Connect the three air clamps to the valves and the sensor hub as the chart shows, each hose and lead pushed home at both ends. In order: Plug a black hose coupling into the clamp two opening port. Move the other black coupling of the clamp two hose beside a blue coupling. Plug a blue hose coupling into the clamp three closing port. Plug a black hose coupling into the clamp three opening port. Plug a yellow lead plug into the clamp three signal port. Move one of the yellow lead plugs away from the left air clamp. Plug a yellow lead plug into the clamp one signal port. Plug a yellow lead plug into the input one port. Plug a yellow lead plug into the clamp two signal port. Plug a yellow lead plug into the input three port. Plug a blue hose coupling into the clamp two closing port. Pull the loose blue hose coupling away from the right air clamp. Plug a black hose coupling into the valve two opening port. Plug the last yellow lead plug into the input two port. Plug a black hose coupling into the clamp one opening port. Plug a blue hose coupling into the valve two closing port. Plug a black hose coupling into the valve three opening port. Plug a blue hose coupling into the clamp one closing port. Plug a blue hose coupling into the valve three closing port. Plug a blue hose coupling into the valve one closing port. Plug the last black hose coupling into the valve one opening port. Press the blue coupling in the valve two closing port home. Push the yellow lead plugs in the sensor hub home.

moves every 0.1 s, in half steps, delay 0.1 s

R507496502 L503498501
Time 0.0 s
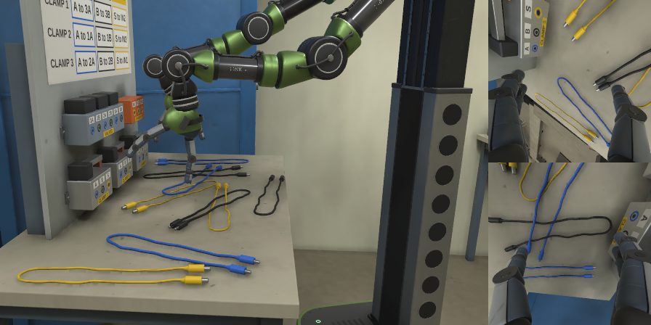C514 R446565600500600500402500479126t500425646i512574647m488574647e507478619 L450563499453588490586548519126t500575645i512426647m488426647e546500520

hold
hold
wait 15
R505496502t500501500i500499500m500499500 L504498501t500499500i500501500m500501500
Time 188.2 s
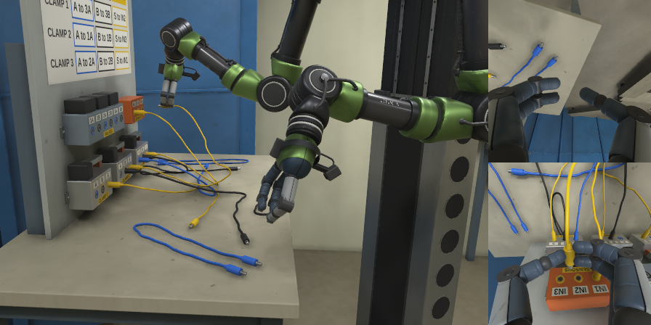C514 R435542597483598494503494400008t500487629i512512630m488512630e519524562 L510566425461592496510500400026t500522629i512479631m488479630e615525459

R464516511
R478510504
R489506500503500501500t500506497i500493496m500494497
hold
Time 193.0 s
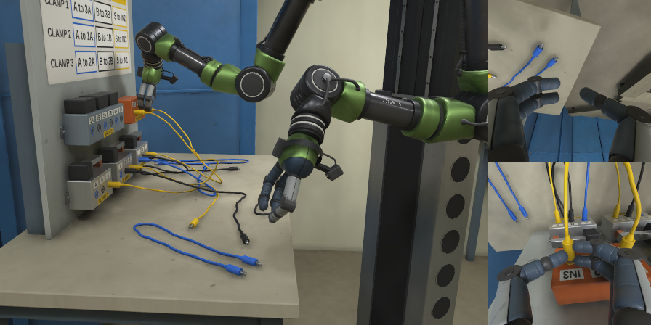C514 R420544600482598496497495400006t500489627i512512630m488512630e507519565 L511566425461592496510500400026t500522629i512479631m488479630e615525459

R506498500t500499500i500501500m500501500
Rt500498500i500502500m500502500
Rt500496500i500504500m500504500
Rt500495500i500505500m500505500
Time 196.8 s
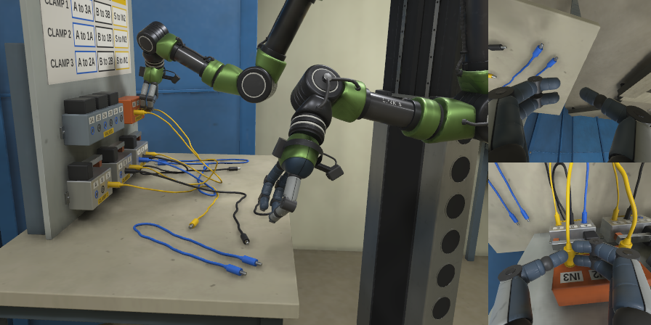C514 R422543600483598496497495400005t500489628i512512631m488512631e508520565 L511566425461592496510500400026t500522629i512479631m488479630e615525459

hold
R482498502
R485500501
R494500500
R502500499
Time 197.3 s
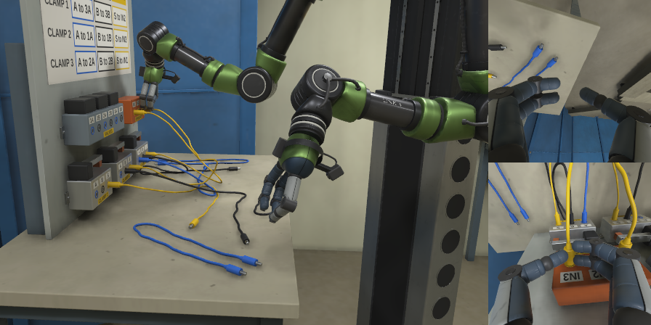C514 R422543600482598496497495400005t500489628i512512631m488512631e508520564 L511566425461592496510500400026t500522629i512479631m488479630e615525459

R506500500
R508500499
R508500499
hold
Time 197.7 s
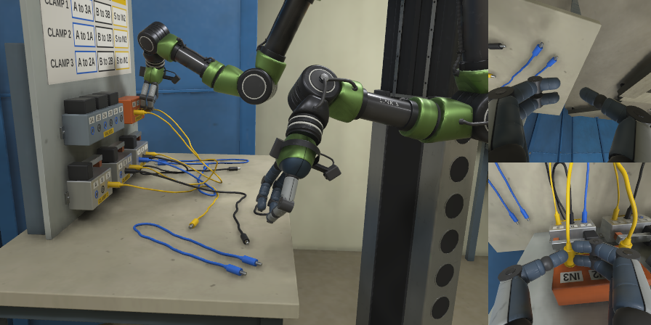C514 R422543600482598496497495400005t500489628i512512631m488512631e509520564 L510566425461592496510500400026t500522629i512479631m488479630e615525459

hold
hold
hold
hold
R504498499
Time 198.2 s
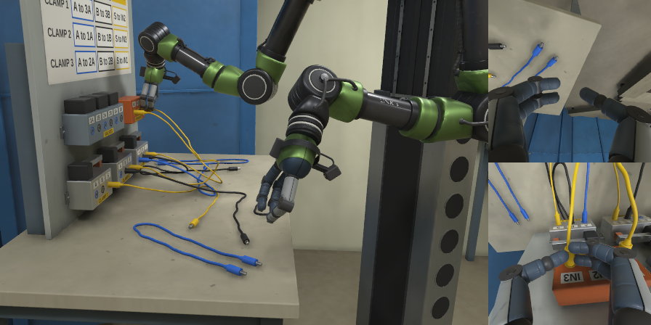C514 R422543600482598496497495400002t500490627i512507628m488512632e510520564 L510566425461592496510500400026t500522629i512479631m488479630e615525459

hold
hold
hold
R504498499
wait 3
Ri500491495m500485491
Rt500509494i500496497m500490493
Rt500498499i500505501m500499497
Rt500491502i500511502m500506499
Rt500489502i500512502m500507499
Rt500489503i500509502
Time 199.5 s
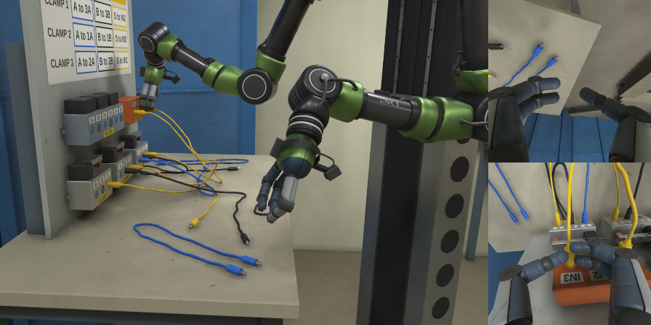C514 R422544600482598496497495400010t500486628i512513629m488514630e510520564 L510566425461592496510500400026t500522629i512479631m488479630e615525459

Rt500496501i500504501m500503500
hold
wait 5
R506494500
R513490500
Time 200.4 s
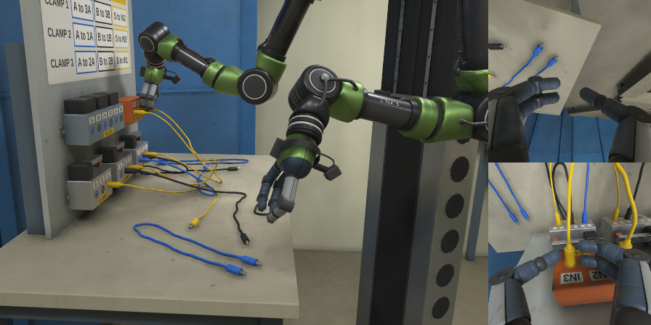C514 R422543600482598496497495400022t500480629i512519631m488519630e510520564 L510566425461592496510500400026t500522629i512479631m488479630e615525459

R523480500
R533472503500498500500
R548472514502496499500
R560482529504494499500t500498500i500502500m500502500
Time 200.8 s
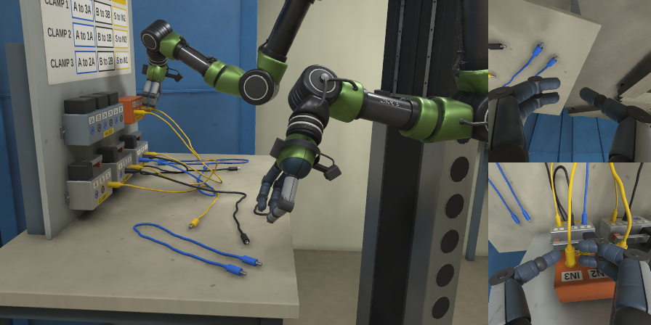C514 R426540600482598496498495400022t500480629i512519631m488519630e512521564 L510566425461592496510500400026t500522629i512479631m488479630e615525459

R565508551504492499500
R561536569506488498500i500502500
R546570585506486500500
R529594592506486500500
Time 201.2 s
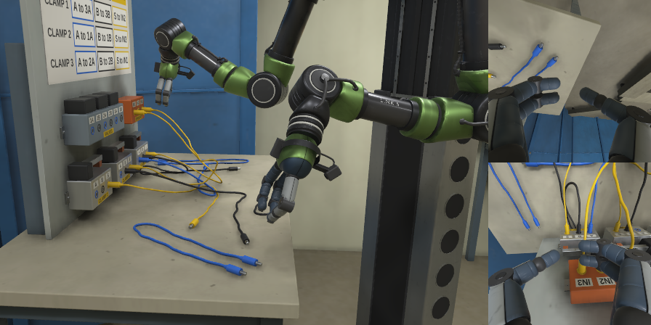C514 R435542609483598497503498400026t500478629i512520631m488521630e520524565 L510566425461592496510500400026t500522629i512479631m488479630e615525459

R510610592504488501500
R494620587503488501500
R478626580503490503500
R469628573501490504500
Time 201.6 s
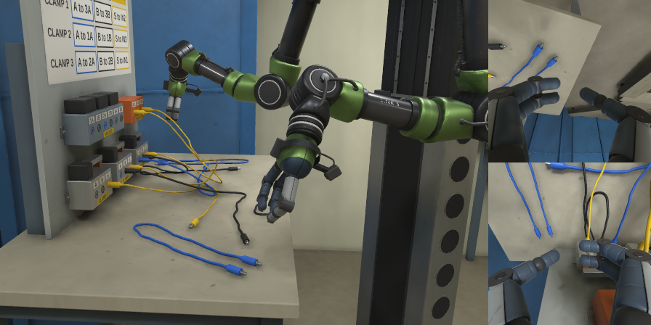C514 R436560623483599497510499401026t500478629i512521631m488521631e522524568 L510566425461592496510500400026t500522629i512479631m488479630e615525459

R461624563502492506500
R456616554499494504500
R457602539501496504500
R462582524501498504500
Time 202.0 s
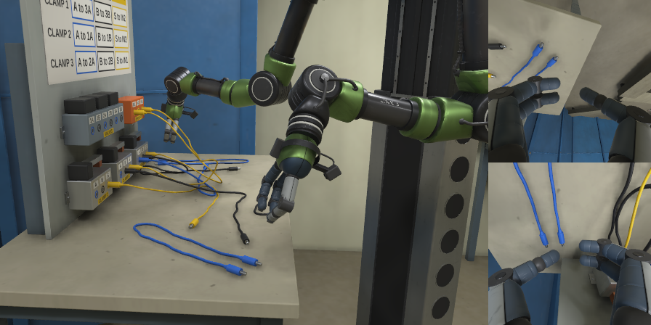C514 R430581634482598497515499401026t500478629i512521631m488521631e515521574 L510566425461592496510500400026t500522629i512479631m488479630e615525459

R472558512
R482534502
R491516499
hold
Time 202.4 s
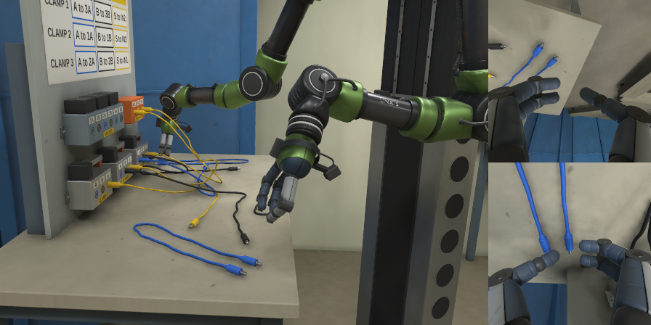C514 R425591636481598497515500401026t500478629i512521631m488521631e511519576 L510566425461592496510500400026t500522629i512479631m488479630e615525459

hold
hold
R502506499
R503514501
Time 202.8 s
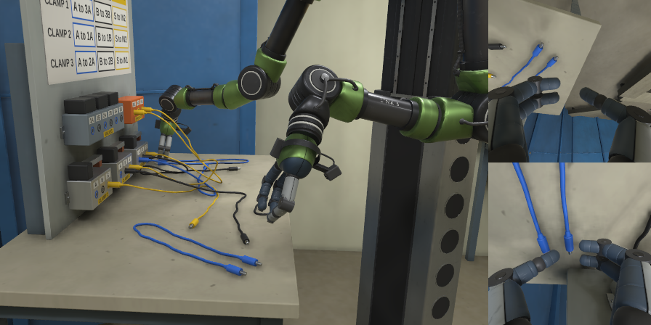C514 R425591636480598497515500401026t500478629i512521631m488521631e510519576 L510566425461592496510500400026t500522629i512479631m488479630e615525459

R503524501
R503528501
R502528499
R502526499
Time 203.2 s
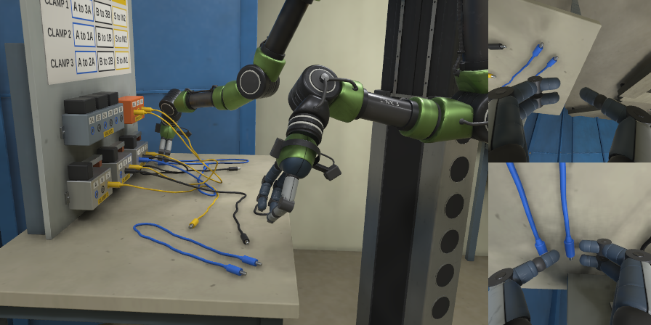C514 R425596636481598497515500401026t500478629i512521631m488521631e509518577 L510566425461592496510500400026t500522629i512479631m488479630e615525459

R502520499
R502514499t500504500i500496500m500496500
R502508499t500505500i500495500m500495500
R504506499t500505500i500495500m500495500
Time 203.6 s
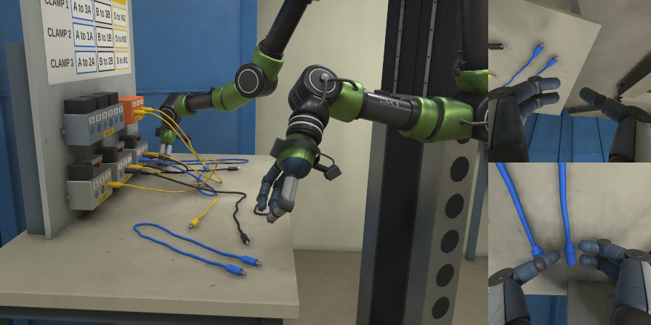C514 R424599636480598497515500401021t500481629i512518630m488518631e508517577 L510566425461592496510500400026t500522629i512479631m488479630e615525459

R504506499t500505500i500495500m500495500
R504506499t500505500i500496500m500495500
Rt500505500i500496501m500495500
R504506499498500501500t500499501i500501501m500495500
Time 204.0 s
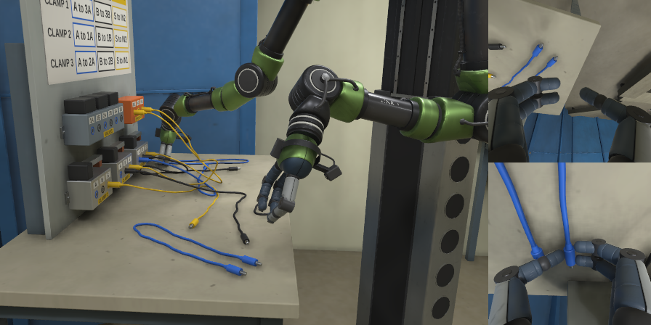C514 R424599637480598497515501401011t500486629i512514630m488514631e508517578 L510566425461592496510500400026t500522629i512479631m488479630e615525459

Rt500503498i500498499m500497498
Rt500507495i500495497m500495496
Rt500512493i500492497m500492495
Rt500511494
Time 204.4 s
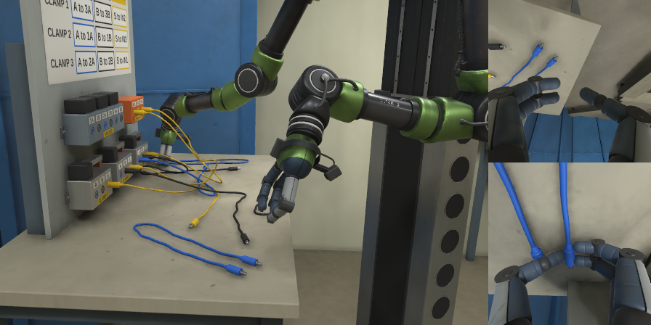C514 R424599636480598497515500401009t500487628i512513628m488512630e508517578 L510566425461592496510500400026t500522629i512479631m488479630e615525459

R504500499
R504496499t500509495
R504482499
R506460498
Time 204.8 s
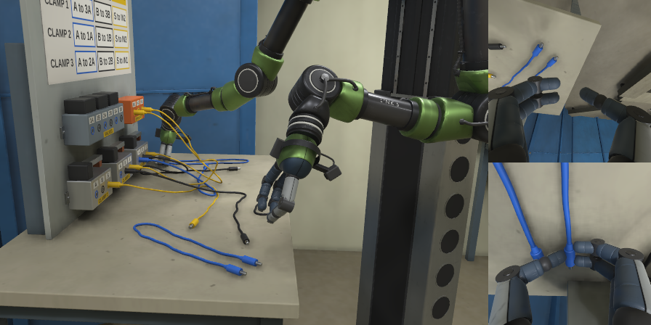C514 R425599636480598496515500401008t500488627i512513630m488512630e508517578 L510566425461592496510500400026t500522629i512479631m488479630e615525459

R508430499t500506497i500494497m500494497
R513402500t500505498
R520384497t500506497i500494497
R528374494t500507497i500493497m500493497
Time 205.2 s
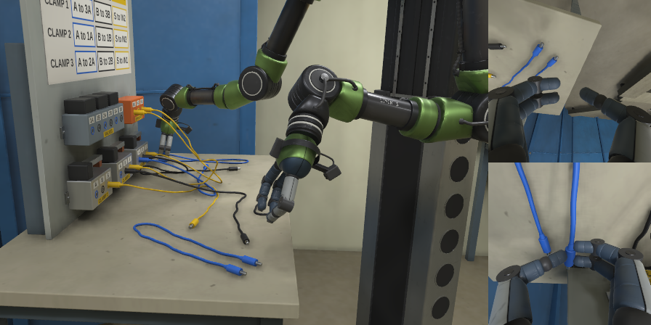C514 R426586636480598497515500401007t500488627i512513630m488512630e513520575 L510566425461592496510500400026t500522629i512479631m488479630e615525459

R536368489t500509495i500492496m500493496
R543368484497500499500t500510495i500491496m500492496
R552370479m500491495
R557374475497500497500
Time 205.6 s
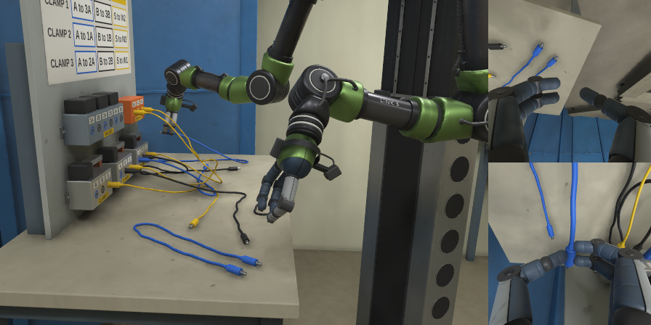C514 R432565634480598497515500401006t500489627i512513631m488512630e518522572 L510566425461592496510500400026t500522629i512479631m488479630e615525459

R559384464497502497500t500509495
R561396450495502498500
R564414430495502498500
R566430412497502497500
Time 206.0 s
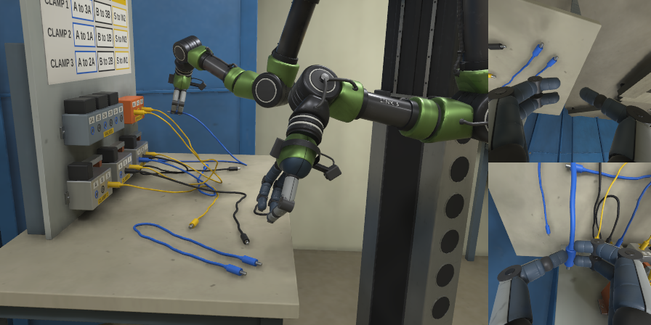C514 R442547627481598495514498401006t500489627i512513631m488512630e523524569 L510566425461592496510500400026t500522629i512479631m488479630e615525459

R567444397497504497500
R565454387
R561466380497504497500
R550476375499504496500
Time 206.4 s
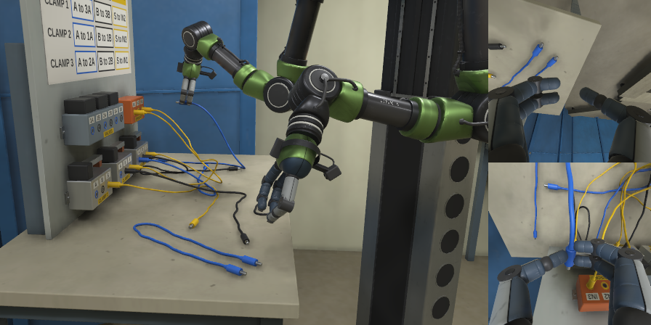C514 R452539610481598495512497401006t500489627i512513631m488512630e531527562 L510566425461592496510500400026t500522629i512479631m488479630e615525459

R540490370499504496500
R528502366499506496500
R519514365
R510522364499506498500
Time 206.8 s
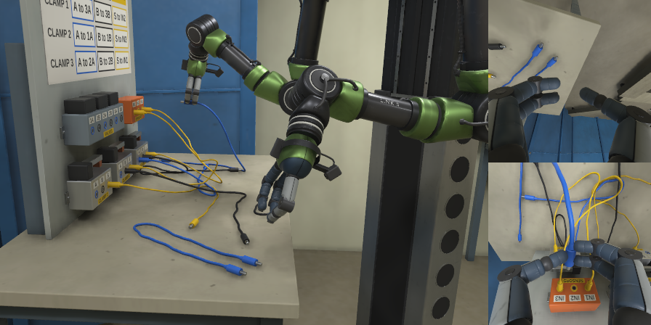C514 R457538589483598495509497400006t500489627i512513631m488512630e540528556 L510566425461592496510500400026t500522629i512479631m488479630e615525459

R503530367499506498500
R493540370500506500500
R481550377500506500500
R470562383501506502500
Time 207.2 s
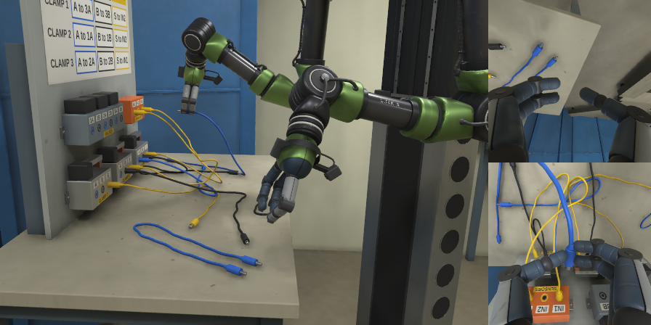C514 R456544567483598497506498400006t500489627i512513631m488512630e544528555 L510566425461592496510500400026t500522629i512479631m488479630e615525459

R467564391503506501500
R469560398503506501500
R467552410501506502500
R463550426501504502500t500508495m500491495
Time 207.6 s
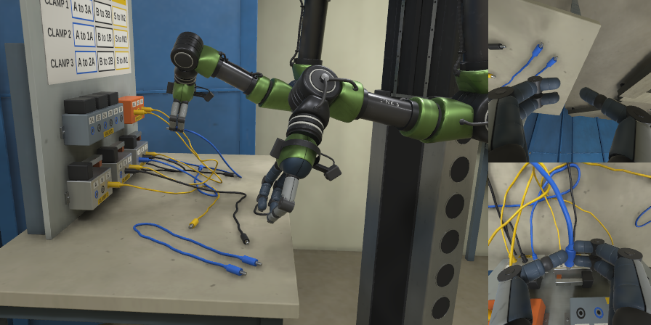C514 R451555550482598499502500400006t500489627i512513631m488512630e540528554 L510566425461592496510500400026t500522629i512479631m488479630e615525459

R446556445501504502500t500509495i500490495
R429568464t500508495i500491495
R418582479t500507496i500492496m500492496
R413590489t500508495i500491495
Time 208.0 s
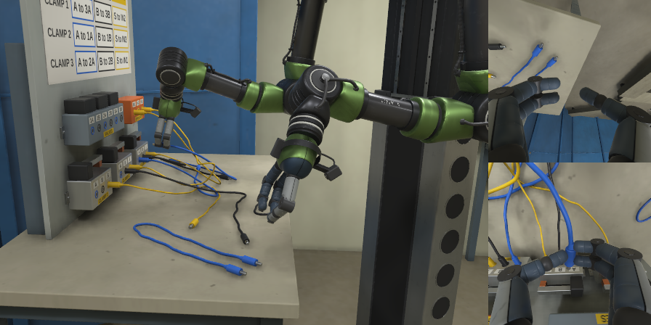C514 R440565543482598500500500400006t500489627i512513631m488512631e531527550 L510566425461592496510500400026t500522629i512479631m488479630e615525459

R422590496t500509495m500490495
R436582500
R454566502i500490495
R469548503
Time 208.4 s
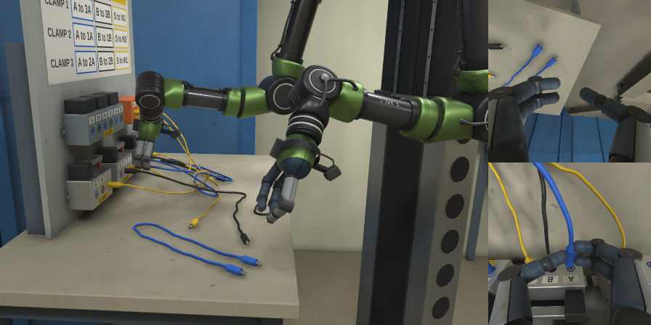C514 R428579542482598500500500400006t500489627i512513631m488512631e522525548 L510566425461592496510500400026t500522629i512479631m488479630e615525459

R480532503
R487518500
R492508501t500506497i500493496m500493496
hold
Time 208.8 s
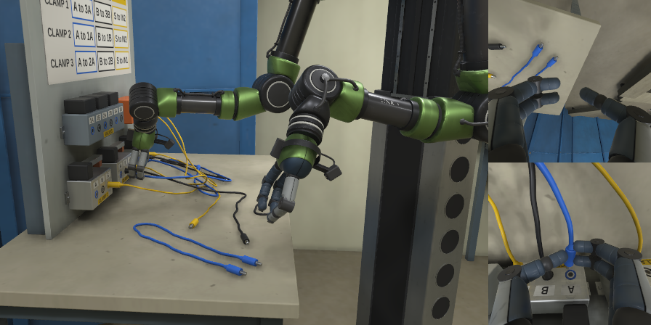C514 R425584542482598500500500400006t500489627i512513631m488512631e519524548 L510566425461592496510500400026t500522629i512479631m488479630e615525459

hold
hold
R503498501
hold
hold
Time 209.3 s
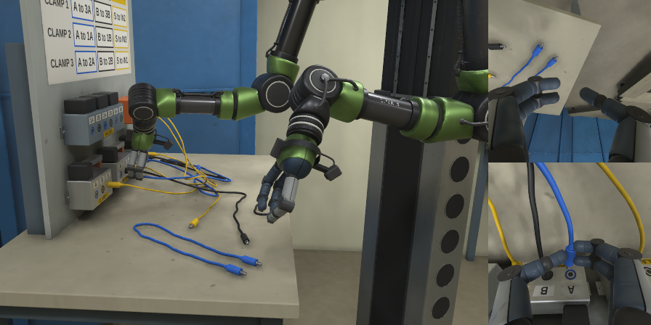C514 R425584542482598500500500400006t500489627i512513631m488512631e519524548 L510566425461592496510500400026t500522629i512479631m488479630e615525459

hold
hold
Rt500507496
Rt500507497
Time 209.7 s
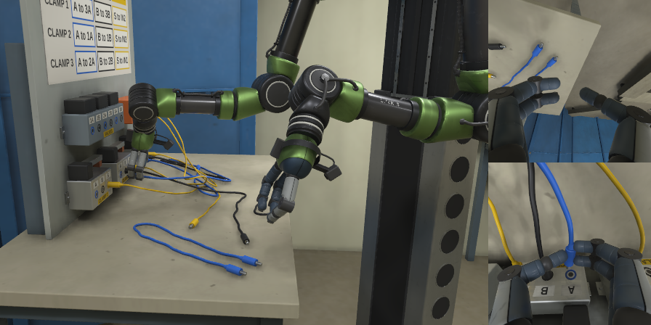C514 R425584542482598500501500400006t500489627i512513631m488512631e519524548 L510566425461592496510500400026t500522629i512479631m488479630e615525459

hold
Rt500507496
Rt500507496
hold
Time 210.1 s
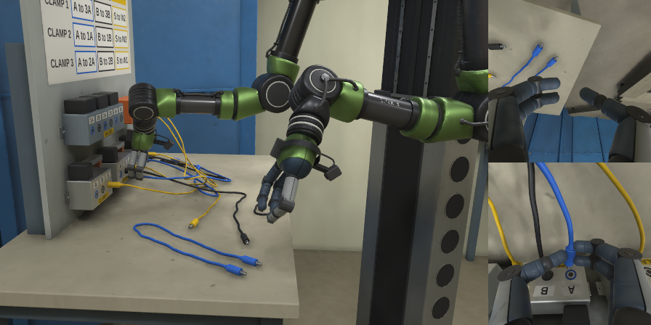C514 R425584542482598500501500400006t500489628i512513631m488512631e519524548 L510566425461592496510500400026t500522629i512479631m488479630e615525459

hold
hold
hold
hold
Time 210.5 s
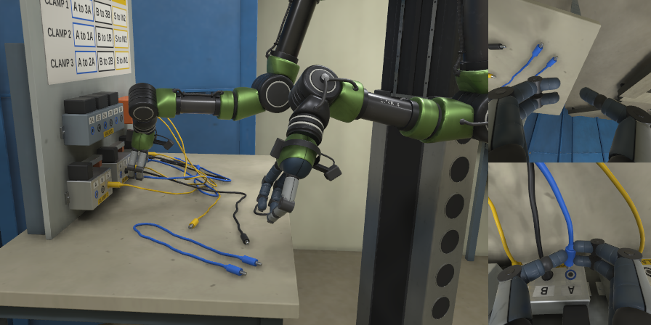C514 R425584542482598500501500400006t500489628i512513631m488512631e519524548 L510566425461592496510500400026t500522629i512479631m488479630e615525459

R499496503500494500500
R494492502499488498500
R491490503501480496500
R488490502501478496500
